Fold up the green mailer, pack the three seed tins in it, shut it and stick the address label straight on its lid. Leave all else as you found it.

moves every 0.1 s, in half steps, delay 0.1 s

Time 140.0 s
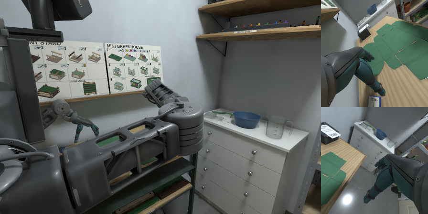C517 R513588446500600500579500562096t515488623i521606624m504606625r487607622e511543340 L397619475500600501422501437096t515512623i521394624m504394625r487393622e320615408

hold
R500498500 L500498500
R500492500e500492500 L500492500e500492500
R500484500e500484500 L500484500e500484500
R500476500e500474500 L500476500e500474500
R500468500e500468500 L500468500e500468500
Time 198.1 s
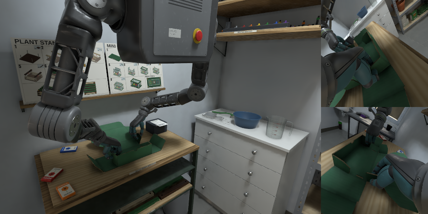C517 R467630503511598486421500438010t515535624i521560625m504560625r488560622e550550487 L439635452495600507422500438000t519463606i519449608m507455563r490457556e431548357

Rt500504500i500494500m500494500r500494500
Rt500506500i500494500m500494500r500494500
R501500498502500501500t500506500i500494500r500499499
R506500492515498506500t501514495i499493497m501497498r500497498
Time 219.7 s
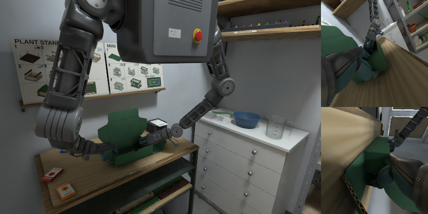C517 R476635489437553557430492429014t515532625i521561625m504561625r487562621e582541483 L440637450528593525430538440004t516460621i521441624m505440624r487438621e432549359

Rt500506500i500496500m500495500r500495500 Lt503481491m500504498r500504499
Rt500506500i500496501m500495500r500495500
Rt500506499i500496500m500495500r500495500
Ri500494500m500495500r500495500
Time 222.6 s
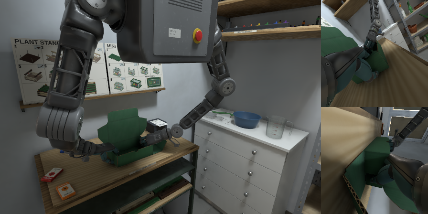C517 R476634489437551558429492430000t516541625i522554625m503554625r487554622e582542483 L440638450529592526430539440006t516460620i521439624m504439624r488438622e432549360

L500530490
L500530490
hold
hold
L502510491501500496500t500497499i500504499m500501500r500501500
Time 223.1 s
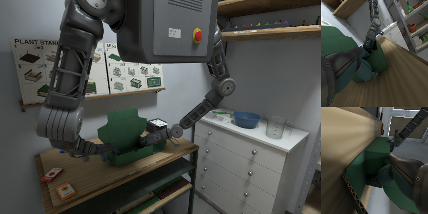C517 R476634489437551558429492430000t516541625i521554625m503554625r487554622e582542483 L440638450529592526430538440006t516460620i521439624m504439624r488437622e432549360

L503492492t499500500i500501500m500501500r500501500
L505486494497500500500t500502500i500498500m500498500r500498500
L507480498492500507500t501503500i500495500m500496500r500496500
L508484503488500513500t500512502i500487501m500489500r500488499
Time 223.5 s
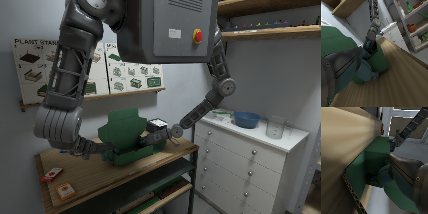C517 R476634489436551558430492429000t516541625i521554625m503554626r487554622e583542483 L440636450527593524429536439010t516463621i521438624m504437624r488436622e432549358

L512494504485500516500t500529503i500478501m500479501r500482500
L514500505482500521500t499526503i500482501m500482501r500486500
L512500504481500523500m500488500r500488500
L512498504481500523500i500496500m500495500
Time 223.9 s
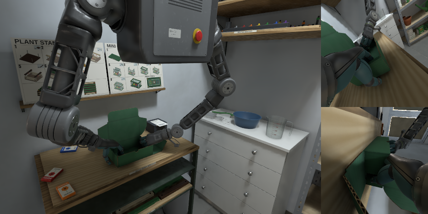C517 R476634489436551558430493429000t516541625i521554625m503554626r487554622e583542482 L441635450514598512426518436056t515488624i521417625m504418625r488419622e430547356

L513498502481500523500
L512498504482500521500
L510502503485500516500
L507508500491500508500
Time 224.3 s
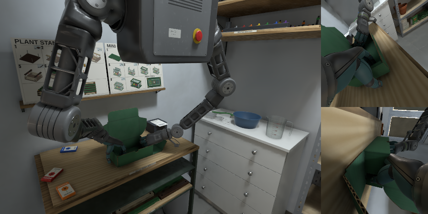C517 R476634489436551558430493429000t516541625i521554625m503554626r487554622e583542482 L443635451498600498425497434062t515492624i521415625m504415625r488414622e430548357

Rt501516494i499491497m501495498r500497499 L502516497
R507512498t500506498i500497499m500498499r500499500e491506498 L501520496499500502500
R508508499t500499500i500501500m500501500r500501500 L502520497
R508506499t500497500i500503500m500503500r500503500 L501518496
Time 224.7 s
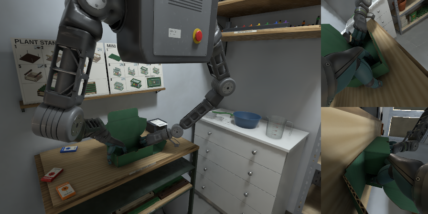C517 R476634489436551558430493429000t516540625i522555626m503554626r487554623e583541483 L444637451495600496425494434061t515492624i521416625m505416625r488414622e431549359

R507502498t500495500i500505500m500505500r500505500 Lm499498501
R506500499t499482499i500517500m500513499r500515500
R506498499t499477499i500520500m500517499r501519499 Li500497501
R506486499t499482500r501514499 Lm499497502
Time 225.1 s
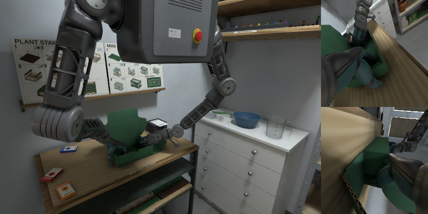C517 R477633489436549559430493429020t515530625i522566626m503563625r487564623e583541483 L444637452496600497425495435060t515492624i521417625m504416624r488414622e431549359

R504470501t500491500m501511501r500510499 Li500496501m499496502
R503462502m501506501
R503462500500500500500m500503500
R507470500490500493500 Li500495500m499496501
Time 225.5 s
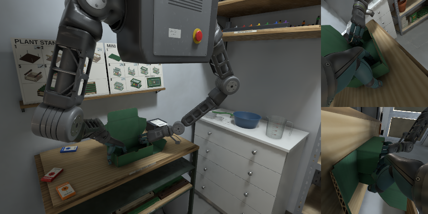C517 R478627489435547560430494429046t515516625i522577625m504577626r487577621e587539482 L444637451497600497425495435061t515492624i521416626m504416625r488414622e431549359

R509476504480502487500 Lm499496501
R511478506472502484500 Lm499496501
R513476502469502482500 Li500495500
R515476504467502481500 Lm499496501
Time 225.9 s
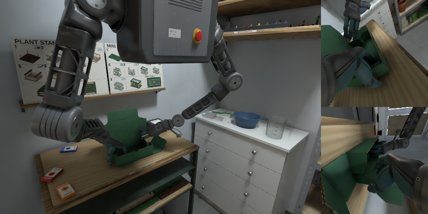C517 R480622489441562552428490431046t515516625i522577625m504577625r487578621e592535485 L443637451497600497425495435061t515492624i521416625m504415625r488414622e431549359

R512478504469502482500 Li500495500
R512478507469502482500
R516480505468502483500 Lm499495502
R518486506471500489500 Li500495500
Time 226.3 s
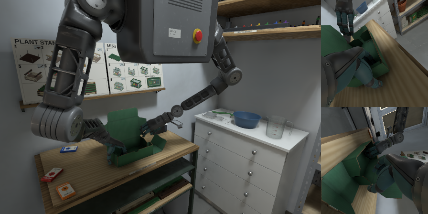C517 R483618489452580536425484435046t515516625i522577625m504577625r487578621e594528495 L443637451496600497425495435062t515492624i521415625m504415625r488414622e431549359

R517492508475498494500
R519494511476498495500 Li500494500
R524498515477500498500
R529502514478500499500
